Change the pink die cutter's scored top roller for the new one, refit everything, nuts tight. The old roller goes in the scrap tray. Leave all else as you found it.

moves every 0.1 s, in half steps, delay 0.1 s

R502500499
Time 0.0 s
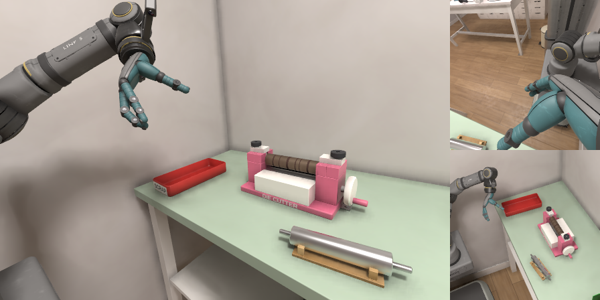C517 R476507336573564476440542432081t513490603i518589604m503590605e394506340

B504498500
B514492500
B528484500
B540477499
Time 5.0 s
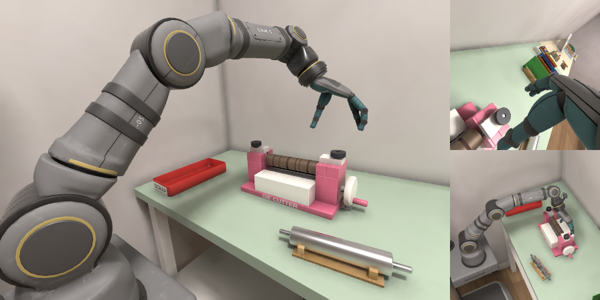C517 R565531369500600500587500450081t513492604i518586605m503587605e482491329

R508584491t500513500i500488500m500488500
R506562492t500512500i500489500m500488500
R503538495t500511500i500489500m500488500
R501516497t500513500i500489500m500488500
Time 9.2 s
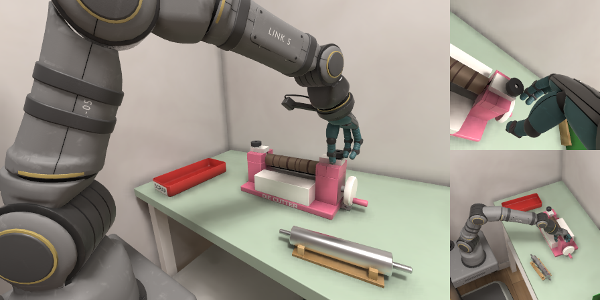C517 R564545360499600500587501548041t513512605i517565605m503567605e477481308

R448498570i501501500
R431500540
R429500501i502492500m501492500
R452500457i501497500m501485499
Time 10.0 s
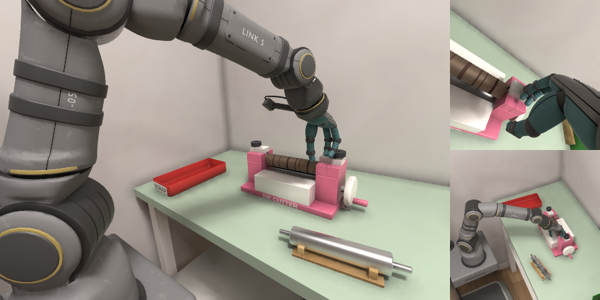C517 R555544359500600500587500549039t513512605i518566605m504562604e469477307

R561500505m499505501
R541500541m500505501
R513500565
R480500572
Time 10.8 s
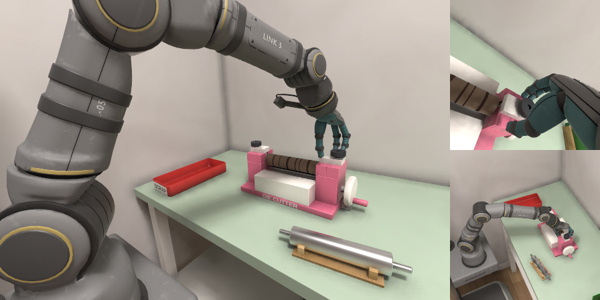C517 R558544370500600500587500549048t513512605i517568605m504579606e472479311

R482498428m499484498
R520498422i500501500m499489498
R547500438m499497499
R560500472m499503501e544516492
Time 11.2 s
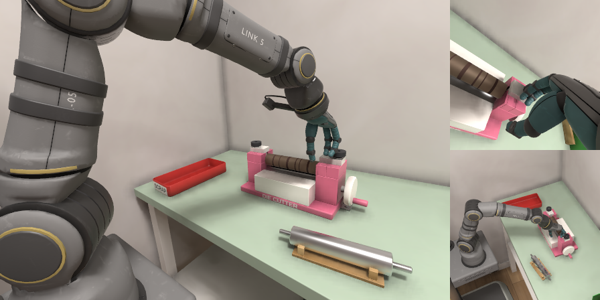C517 R555544359500600500587500549039t513512605i518566605m504562604e468477307

R561500505
R541500541m500504501
R519500563
R502500556
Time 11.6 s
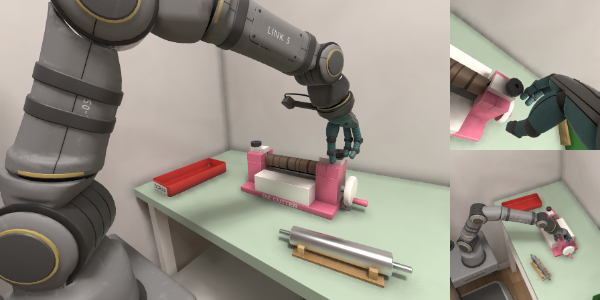C517 R564544360499600500587501549041t513512605i517565605m503566605e477481309

hold
R491500518
Ri502495500
Ri501494500
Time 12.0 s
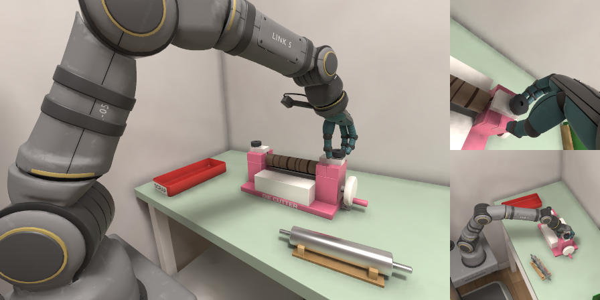C517 R565544366500600500588500548044t513512605i517571605m504567605e478482310

Ri501493500
Ri500492500
Ri500492500
Ri500491500m500498500
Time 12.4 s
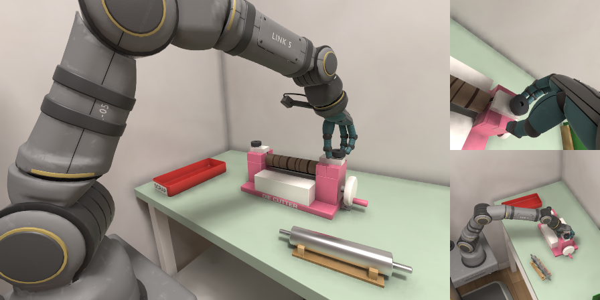C517 R565544366500600500587500549044t513512605i518570606m504568605e478482310

R484500509i500491499
R462500525i500490499
R441500526
R429500507i500490499m500494499
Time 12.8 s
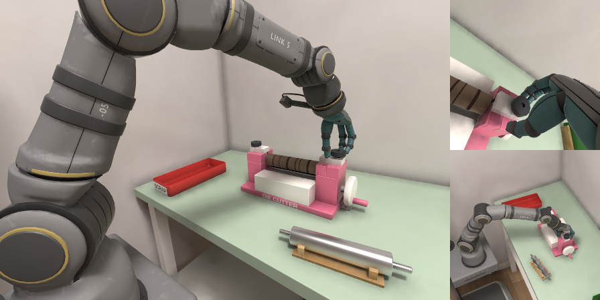C517 R562544368500600500587500549045t513512605i518567605m503573606e475481311

R440500472i500495499m500488498
R466500437i500504500m499484498
R504500423i500506501m498488498
R537500427501502502500i500506501m499495499
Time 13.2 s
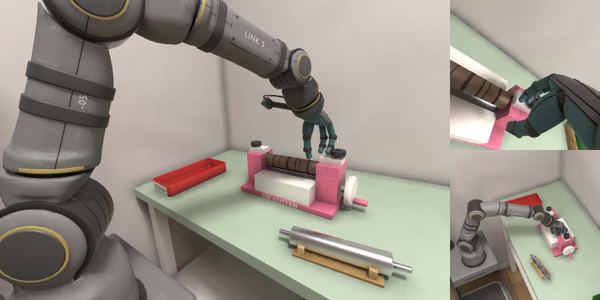C517 R554544364500600500587500549038t513512605i518562605m504564604e468477308

R554500454m500501500
R561500488m500505501
R551500525
R529500556
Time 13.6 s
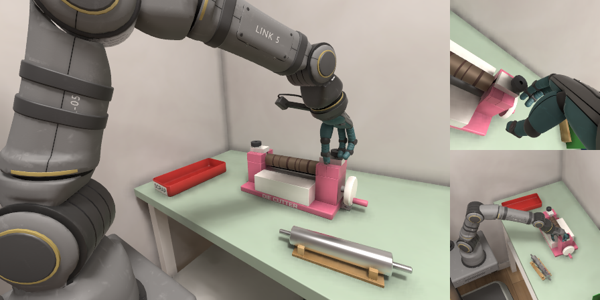C517 R562544357499600500587500549040t513512605i518566605m503564605e474480308

R508500561
R497500549i501502500m500501500
Ri502499500
hold
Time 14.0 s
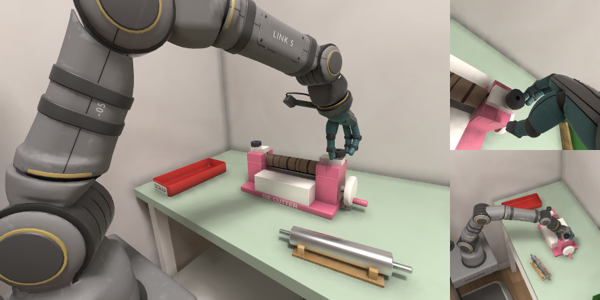C517 R565544365499600500588500548044t513512605i517571605m503566605e477482311

Ri501495500
Ri501494500
R491498505i501493500
R472498518i501492499
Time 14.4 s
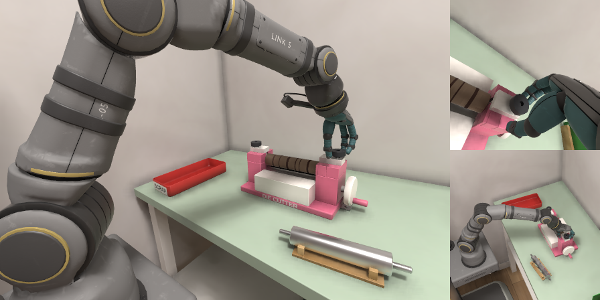C517 R565544366500600500588500548044t513512605i518570606m503567605e477482311

R451500529m501499501
R435500520i500491499
R432500493m501491500
R451500455i499500500m500486498
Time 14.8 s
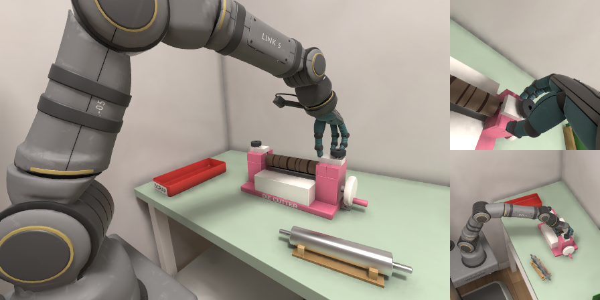C517 R558544370500600501587500549046t513512605i518563605m505578607e472479311

R482500428i500504501m499485498
R520498422i500504501m499489498
R547500438m499496499
R561500473m499502500
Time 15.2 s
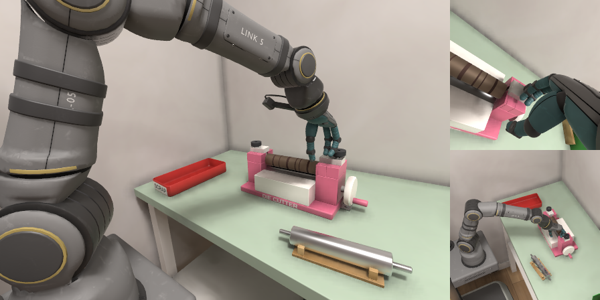C517 R555544359500600501587500549039t513512605i518566606m504561605e468477307

R559500508m499505501
R541500541m500505501
R518500561
R501500554i500502500
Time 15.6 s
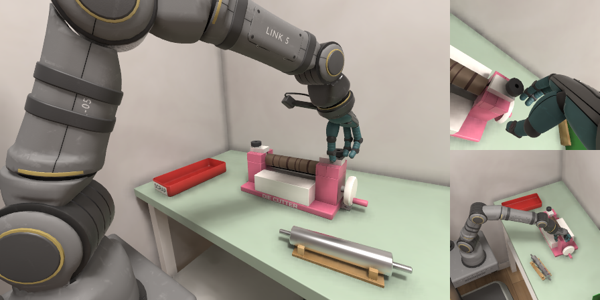C517 R564544360499600500587501548040t513512605i517564605m504566605e476481310

R493500542
hold
Ri502495500
Ri502494500
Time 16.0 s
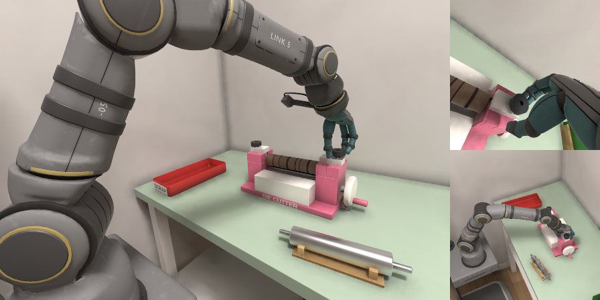C517 R565544366500600500588500548044t513512605i517571606m504567605e477481312

Ri501494499m500499500
Ri501493499
Ri500493499
Ri500492500
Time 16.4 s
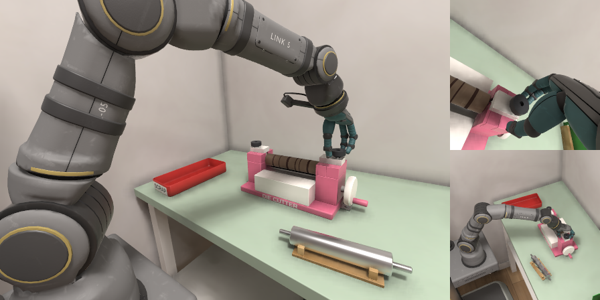C517 R565544366500600500587500548044t513512605i518570605m504567605e477482312

R494498502
R479498513i500491500
R461498528i500491499
R444500527i500490499m500498499
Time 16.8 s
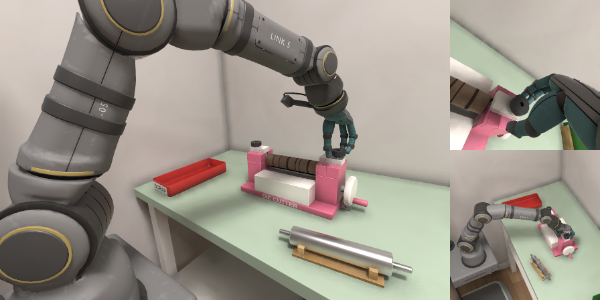C517 R564544367500600500588500548045t513512605i518570606m503570606e476481312

R436500511m500493499
R443500481i499499500m500488499
R458498455i499505500m499486498
R478482454i500506501m499489498
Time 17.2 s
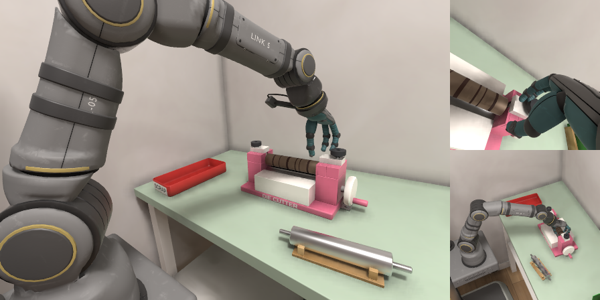C517 R554544369500600500587500549040t513512605i518561605m504569606e469478310

R492466471500504500500
R518466496499534503500m500501500
R547478514499572503500m500504501
R573496522498606501500m500505501
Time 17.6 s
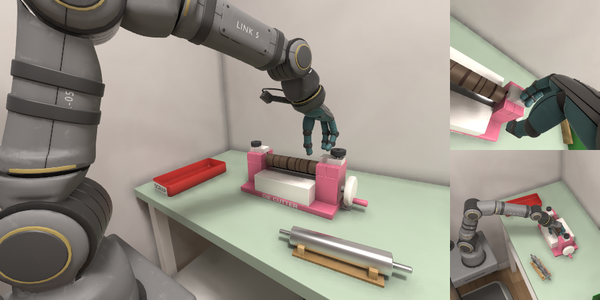C517 R554539364499600500591501541040t513512605i518567606m503562604e468478311

R582506525499620498500
R563518519499622496500
R537532511499614496500
R514530504499584496500
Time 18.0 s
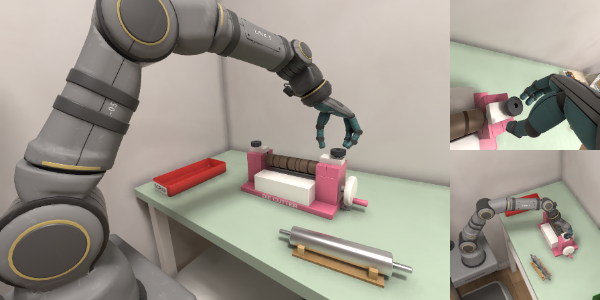C517 R566541367498600501597502475041t513512605i518567606m503566605e479487325

hold
R500506500
hold
hold
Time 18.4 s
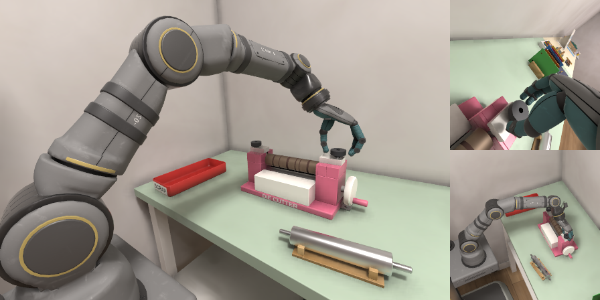C517 R567544368500600501586500449042t513512605i518567606m503566605e481491330

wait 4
R502500499
hold
hold
Rt500505500i500495500m500496501
R500500500t500510500i500490500m500490501
Rt500512500i500487500m500488500
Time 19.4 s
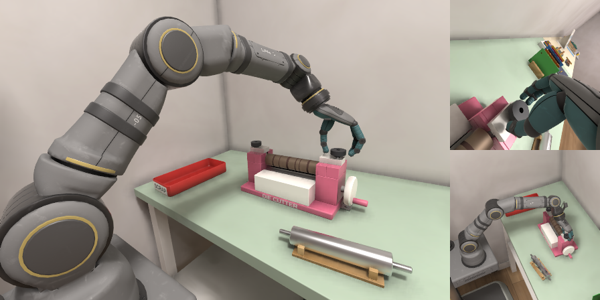C517 R567544368500600501586500449037t513514605i518564606m503564605e481491330

Rt500503499i500497499m500499499
Rt500506499i499497499m500501499
Rt500511497i499495498m500499498
R500500500500488500500i499494498
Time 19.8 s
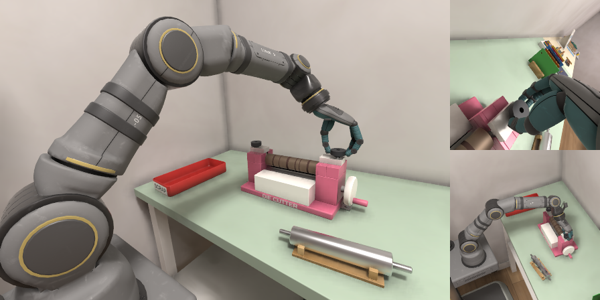C517 R567544368500600501586500449029t513519604i518560605m503560605e481491330

R500500500500452500500t501513497i500491498m500495499
R499498498500418500500
R499498498500394500500
R499498498500388500500
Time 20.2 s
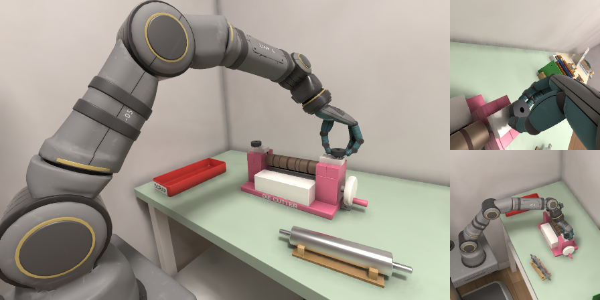C517 R567544368499600500599501484027t514520604i518559605m503559605e478485323

R499500498500386500500t499513497i499491498
R499500498500386500500
R499500498502384499500i499490498
R499498498502384499500
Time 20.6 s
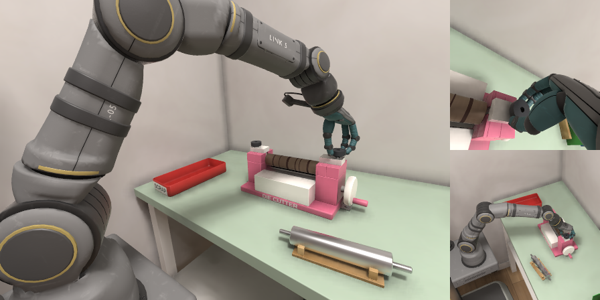C517 R566544368499600499587501548027t514520604i518560605m503560605e480483312

R501498497502384499500
R502498499503384501500
R502498499503384501500
R501496497504398501500
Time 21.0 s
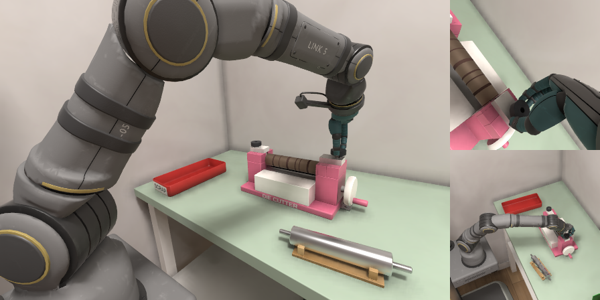C517 R566544368500600498538502592027t513520604i517559605m503560605e492491304

R501494497504432501500
R499492498
R500494500
hold
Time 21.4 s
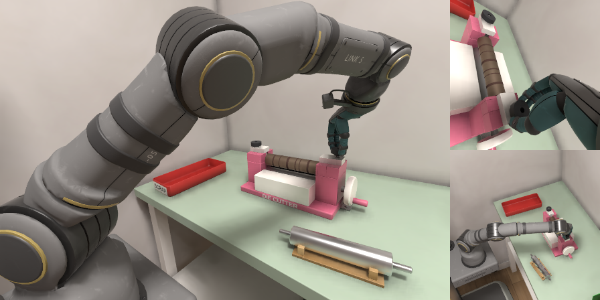C517 R566543367500600500509500600027t513520604i518559605m503560605e498498303

hold
R498476501498502501500
R493454498496506499500
R475442494485518494500
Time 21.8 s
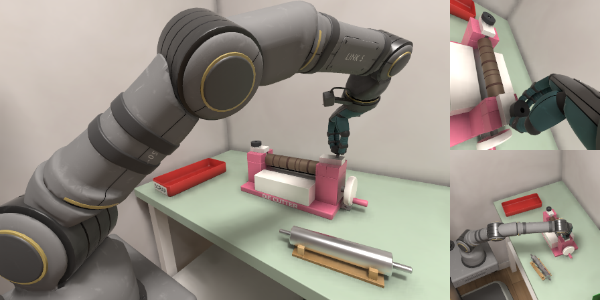C517 R566540367500600499510501599027t512520604i518559605m503560605e498497304

R449448485473532490500
R410466471470542485500
R380488458475546481500
R367526449487546481500
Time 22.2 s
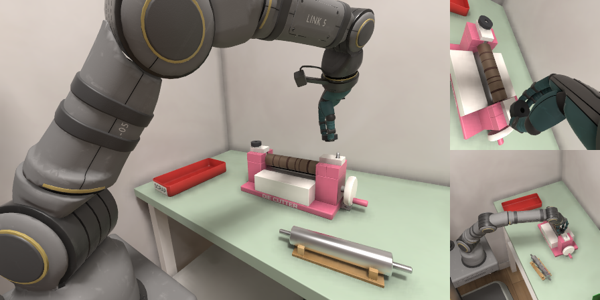C517 R554533363506599484531513594027t512520604i518559605m503560605e479482304

R371566448499542484500
R397608456511538488500
R423636465519534494500
R446650470523532501500
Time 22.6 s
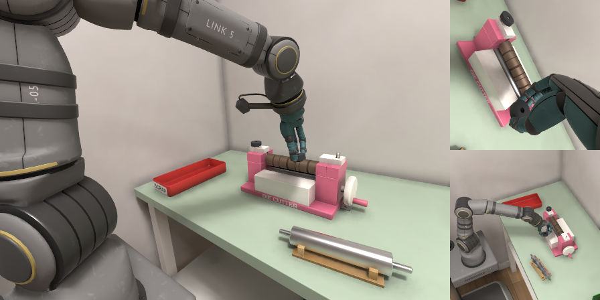C517 R535548356511598487553506585027t512520604i518559605m503560605e453474305

R455650473523530507500
R465630478520528515500
R475604483515522518500
R486576490509514516500
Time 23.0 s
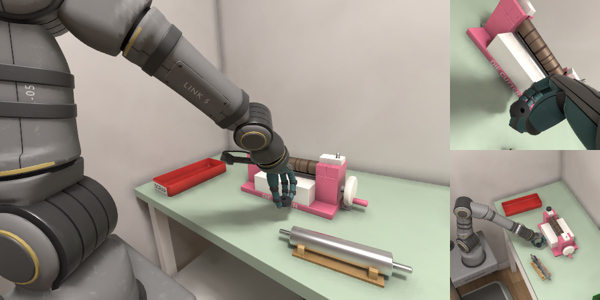C517 R528571353504600498566499576027t512520604i518559605m503560605e458475304

R492554494
R497532499
hold
hold
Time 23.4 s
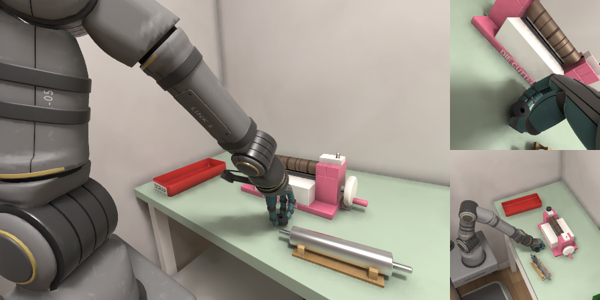C517 R527578352500600500568500574027t512520604i518559605m503560605e464476303

Rt502513497m501495498
hold
hold
hold
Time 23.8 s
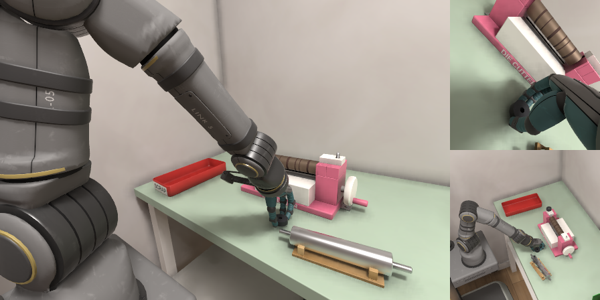C517 R527578352500600500568500574027t513520604i518559605m503559605e464476303

hold
R503500501
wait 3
R501500502t501510498i500493498m500497499
Rt500503500i500498500m500499500
